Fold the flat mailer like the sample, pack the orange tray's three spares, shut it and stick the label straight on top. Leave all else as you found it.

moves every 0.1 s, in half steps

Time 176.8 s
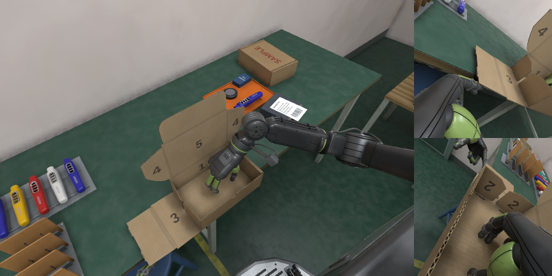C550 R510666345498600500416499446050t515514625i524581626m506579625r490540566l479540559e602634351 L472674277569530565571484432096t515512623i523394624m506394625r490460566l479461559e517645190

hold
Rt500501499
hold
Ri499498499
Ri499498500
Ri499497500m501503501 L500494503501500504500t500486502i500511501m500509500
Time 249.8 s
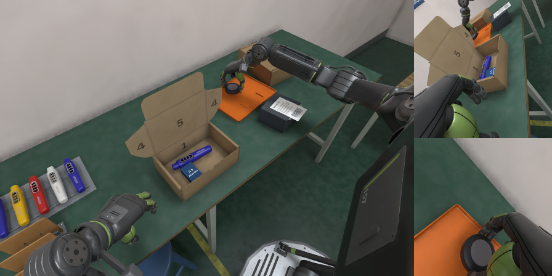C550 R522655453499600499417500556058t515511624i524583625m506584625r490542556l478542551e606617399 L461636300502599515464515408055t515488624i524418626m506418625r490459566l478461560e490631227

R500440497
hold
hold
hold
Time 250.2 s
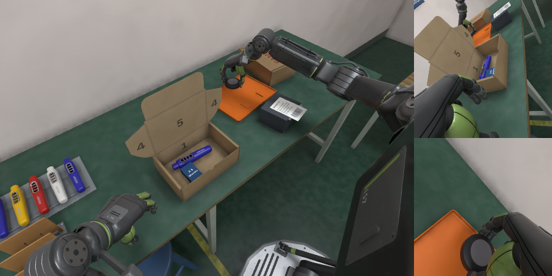C550 R522648453500600499417500556058t516511624i524583625m506584625r490543556l478542551e606615400 L461636300502599515464515408055t515488624i524418626m506418625r490459566l478461560e490631227

R517484460500486500500e537490504
R532472419500472500500
R540468404500468500500
R538468403499466501500
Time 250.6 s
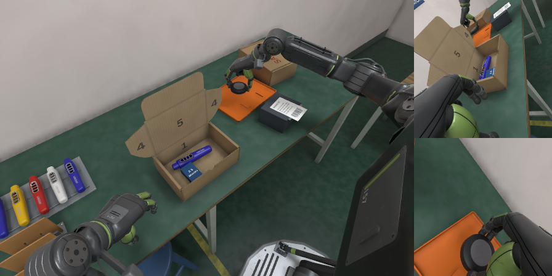C550 R528644440500600500410500543058t516511624i524583625m506584625r490543556l478542551e618612401 L461636300502599515464515408055t515488624i524418626m506418625r490459566l478461560e490631227

R534470404497466500500
R530474405499464499500
R519478402499462499500
R505482398497458500500
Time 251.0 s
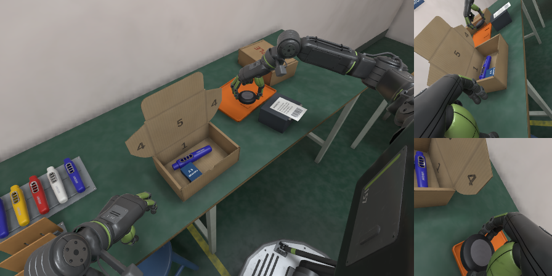C550 R534639416500600500401501513058t516511624i524583625m506584625r490543556l478542551e629607400 L461636300502599515464515408055t515488624i524418626m506418625r490459566l478461560e490631227

R490488398497456500500
R479492400499456501500
R463496404499458501500
R450498410497462500500
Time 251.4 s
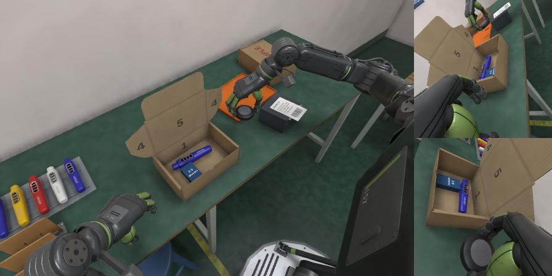C550 R528638395500600499402500481058t516511624i524583625m506584625r490543556l478542551e624611400 L461636300502599515464515408055t515488624i524418626m506418625r490459566l478461560e490631227

R439500415499464499500
R433502421500464500500
R431502422499464501500
R433504423499464501500
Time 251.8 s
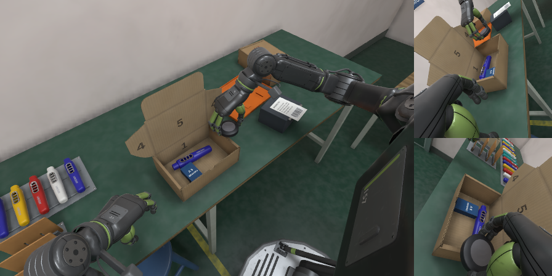C550 R513639378501600499411500455058t516511624i524583625m506584625r490543556l478542551e604619398 L461636300502599515464515408055t515488624i524418626m506418625r490459566l478461560e489631227

R438516429499468501500
R448532440500474500500
R461554454501486501500
R474570469
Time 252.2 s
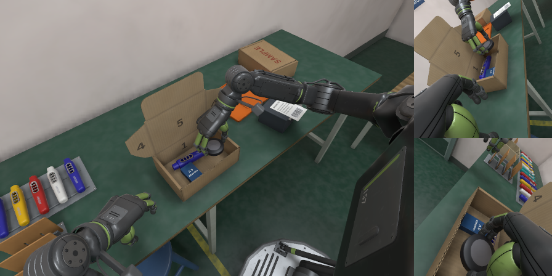C550 R502648367501600500419501442058t516511624i524583625m506584625r490543556l478542551e590624393 L461636300502599515464515408055t515488624i524418626m506418625r490459566l478461560e490631227

R488576481
R495570488499500501500
R499564496
R501554499
